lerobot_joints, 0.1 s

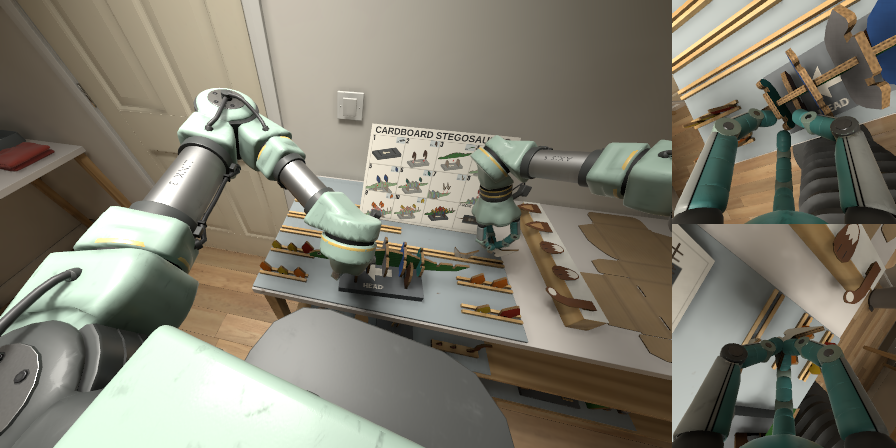R joints 102 18 -124 73 -115 106 1, 571 -235 116, -10 -41 -91, -96 -22 20, 0, tips 0 -9 145, 5 3 143, -8 4 145. L joints 98 23 -109 140 -151 111 7, 389 103 120, 39 10 -91, 23 -97 0, 21, tips 0 20 146, 15 -9 146, -15 -9 146. Torso joints 354. Base. Camera 101 28 587, 62 23 -75, 35 -94 0
{"right_j1.pos": 102.1, "right_j2.pos": 18.2, "right_j3.pos": -123.7, "right_j4.pos": 73.1, "right_j5.pos": -114.7, "right_j6.pos": 106.2, "right_j7.pos": 1.1, "right_grip.pos": 0, "right_thumb_x.pos": 0.0, "right_thumb_y.pos": -9.4, "right_thumb_z.pos": 145.2, "right_index_x.pos": 5.3, "right_index_y.pos": 3.1, "right_index_z.pos": 143.3, "right_middle_x.pos": -7.7, "right_middle_y.pos": 4.3, "right_middle_z.pos": 145.4, "left_j1.pos": 97.6, "left_j2.pos": 22.6, "left_j3.pos": -108.6, "left_j4.pos": 140.1, "left_j5.pos": -151.4, "left_j6.pos": 110.8, "left_j7.pos": 7.0, "left_grip.pos": 15, "left_thumb_x.pos": 0.0, "left_thumb_y.pos": 19.6, "left_thumb_z.pos": 146.2, "left_index_x.pos": 14.8, "left_index_y.pos": -9.5, "left_index_z.pos": 145.6, "left_middle_x.pos": -15.4, "left_middle_y.pos": -9.2, "left_middle_z.pos": 145.9, "t1.pos": 354.4, "forward.pos": 0.0, "left.pos": 0.0, "turn_left.pos": 0.0}

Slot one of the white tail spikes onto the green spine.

{"right_j1.pos": 102.7, "right_j2.pos": 16.5, "right_j3.pos": -122.9, "right_j4.pos": 69.4, "right_j5.pos": -111.6, "right_j6.pos": 112.3, "right_j7.pos": 7.0, "right_grip.pos": 4, "right_thumb_x.pos": -1.0, "right_thumb_y.pos": 9.5, "right_thumb_z.pos": 133.2, "right_index_x.pos": -4.7, "right_index_y.pos": -0.9, "right_index_z.pos": 137.4, "right_middle_x.pos": 12.2, "right_middle_y.pos": -14.7, "right_middle_z.pos": 126.4, "left_j1.pos": 99.5, "left_j2.pos": 22.6, "left_j3.pos": -105.7, "left_j4.pos": 141.3, "left_j5.pos": -147.7, "left_j6.pos": 112.3, "left_j7.pos": 7.5, "left_grip.pos": 16, "left_thumb_x.pos": 0.0, "left_thumb_y.pos": 19.3, "left_thumb_z.pos": 146.3, "left_index_x.pos": 16.0, "left_index_y.pos": -9.8, "left_index_z.pos": 146.2, "left_middle_x.pos": -16.4, "left_middle_y.pos": -9.6, "left_middle_z.pos": 146.3, "t1.pos": 354.5, "forward.pos": 0.0, "left.pos": 0.0, "turn_left.pos": 0.0}
